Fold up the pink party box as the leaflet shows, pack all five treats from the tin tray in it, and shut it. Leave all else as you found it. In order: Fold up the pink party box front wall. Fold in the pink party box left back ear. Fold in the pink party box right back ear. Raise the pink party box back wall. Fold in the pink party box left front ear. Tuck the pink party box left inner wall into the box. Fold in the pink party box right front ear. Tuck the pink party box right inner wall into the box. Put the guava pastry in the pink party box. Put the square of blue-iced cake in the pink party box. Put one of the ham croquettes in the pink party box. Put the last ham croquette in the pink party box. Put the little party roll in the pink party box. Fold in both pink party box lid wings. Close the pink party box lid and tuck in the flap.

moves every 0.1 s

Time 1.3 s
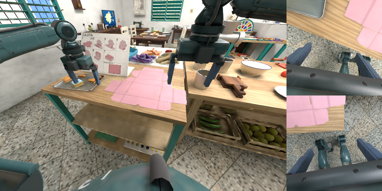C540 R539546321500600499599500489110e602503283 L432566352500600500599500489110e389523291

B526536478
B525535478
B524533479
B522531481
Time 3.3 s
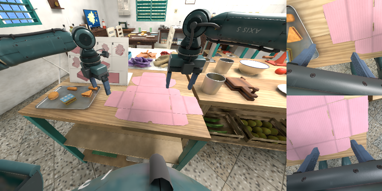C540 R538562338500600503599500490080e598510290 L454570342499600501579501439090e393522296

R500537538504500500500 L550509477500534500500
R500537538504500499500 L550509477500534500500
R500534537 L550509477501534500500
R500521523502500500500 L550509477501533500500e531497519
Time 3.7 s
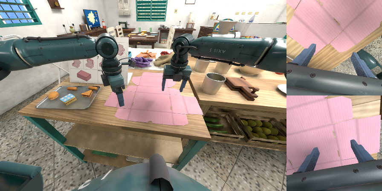C540 R538577353501600507599500490080e592519297 L476574332500600503539503408090e404521304

R500507508e497500502 L550509477500533501500e536497519
L550509476500534501500e539499519
L546509478501532500500e538501516
L529505487500520499500
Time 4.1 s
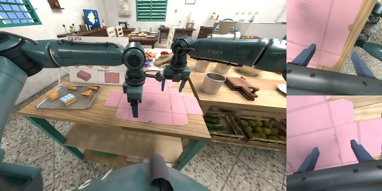C540 R538578354501600508599500490080e591519297 L496578323500600504492504400090e420520312

L509501495
hold
hold
R500526503 L500518503500500500500
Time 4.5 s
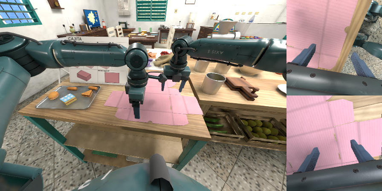C540 R538579354501600509599500490080e591519298 L497578322501600503490503401090e422521313

R499548505 L500534504
R499545503 L500535503
R500525501 L500525501
R500511500 L500518500501500500500
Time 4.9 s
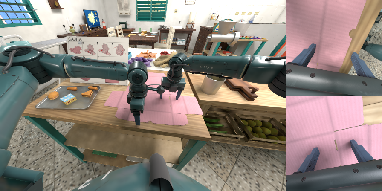C540 R538593356501600509599500490080e591527300 L497592323500600503490503401090e423528315

L500515501
L500509501
hold
hold
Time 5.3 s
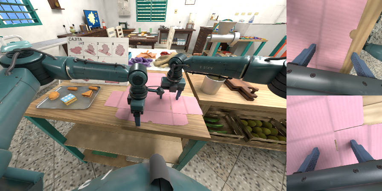C540 R538593356501600509599500490080e591527300 L497593324500600502489502401090e423529315

R500513500 L499505508e502499500
R500517500 L499501514e502497500
R500518500 L500500518e501498500
L500501513
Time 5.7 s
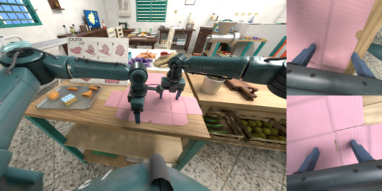C540 R538593356501600509599500490080e591527301 L497593327500600502489502401091e423529316

R500518500 L501501508
L501500508
L501497508
L501493508
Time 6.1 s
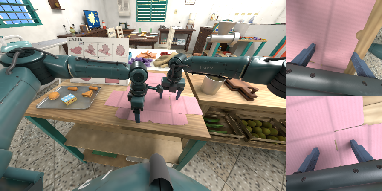C540 R538593356501600509599500489080e591527301 L497592328500600502489502401092e423529316

L502490508
L502487509
L503486511502499499500
L503484513503499499500
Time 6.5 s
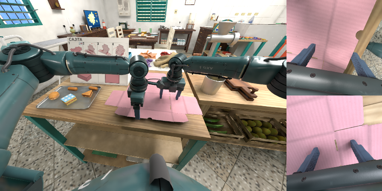C540 R538593357501600510599500488080e591527301 L497587330500600503489503401091e424527315

L503483515505499499500
L502484513505500499500
L502485515506500499500
L502487518507499499489
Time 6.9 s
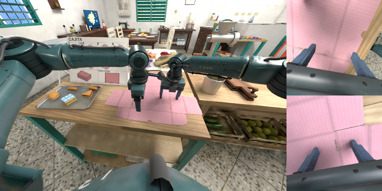C540 R538593356501600509599500488080e591527301 L498580336501599512489512401090e424523315

L502490519508500499500
L502493519509500499479e500492498
L503497521512500499500e500493498
L503501520515500498481e499496498
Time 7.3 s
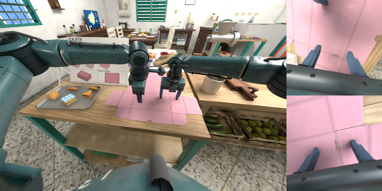C540 R538593356501600509599500488080e591527301 L499577344502596528490528405061e424520314

L502507515510500498500
L501511510504500499489
L501518511
L501521512
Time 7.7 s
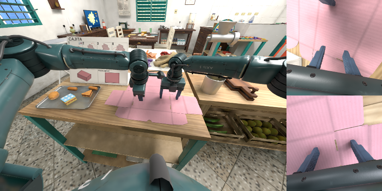C540 R538593356501600509599500488080e591527300 L499582348504594534490535407045e424522314

L501518509
L501512505
L501509502
L500508502
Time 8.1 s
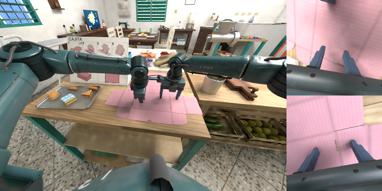C540 R538593356501600509599500488080e591527300 L500587350504594534490535407045e425525315

L500506502
hold
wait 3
L501502502
L501503503
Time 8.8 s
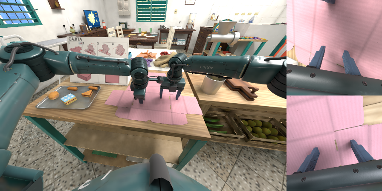C540 R538593356501600509599500488080e591527300 L500588350504594534490535407045e425526316

hold
hold
hold
L498488485494500501540
L496478467487500502540
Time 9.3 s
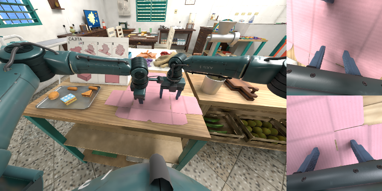C540 R538593356501600509599500488080e591527300 L499586347503595531490531406046e424525315

L495485452481500502540e495489496
L494501445479500503534
L495517457483500502500
L497529475490500501500
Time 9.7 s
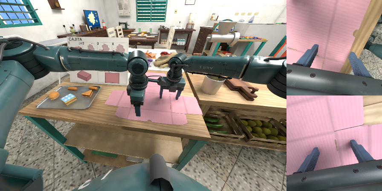C540 R538593357501600510599500488080e591527301 L497585327501600506489506401083e423524315

L498530490495500501500
L499523498
L500513501
hold
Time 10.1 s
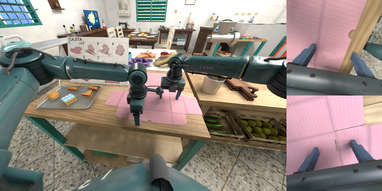C540 R538593357501600510599500488080e591527301 L497593324500600502489502401090e423529316

hold
L500505511500501500500
L499503519500502500500
L499503521
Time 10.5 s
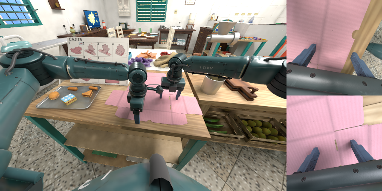C540 R538593357501600510599500488080e591527301 L497592327500600502488502401089e423529316

L500503515
L501503511
R500519498
L502500508e502496500
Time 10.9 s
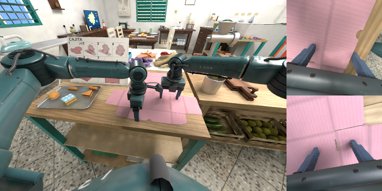C540 R538593357501599510599500488080e591527301 L496592330500600501487501401091e423530316

L502496508e501492499
L502491509502499499500e501493499
L503487510503499499500
L503486512504499499500
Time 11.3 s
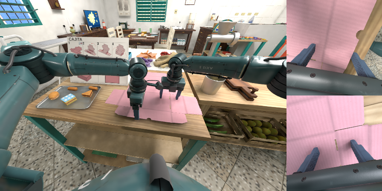C540 R538593357501599510599500488080e591527301 L496589330499600501486501401092e423527315

L503485514505499499500
L504484516505499498500
L503485513505499499500
L502486515506499499500
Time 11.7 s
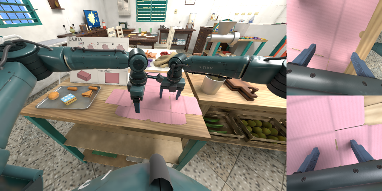C540 R538593357501600510599500488080e591527300 L497582335501600508487508401090e424524315

L503487517507500499489
L503490518508500499500
L503492518509500499478
L502497519512500498500
